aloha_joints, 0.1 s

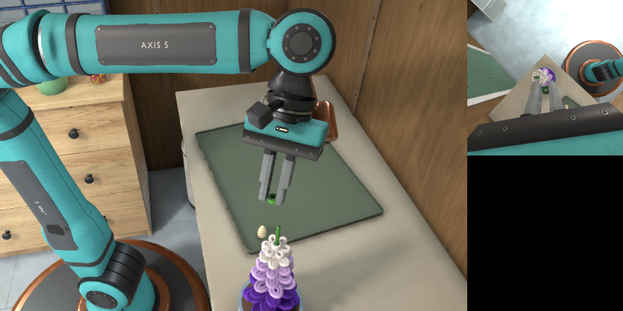R joints 33 -17 101 -24 100 -81, 342 -287 318, -29 -30 -91, -71 71 -1, 15. Camera 129 -660 785, 28 68 -67, 93 -38 -1
[0.569, -0.299, 1.767, -0.425, 1.746, -1.410, 0.13]

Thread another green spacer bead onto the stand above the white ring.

[0.582, -0.293, 1.760, -0.435, 1.739, -1.425, 0.12]
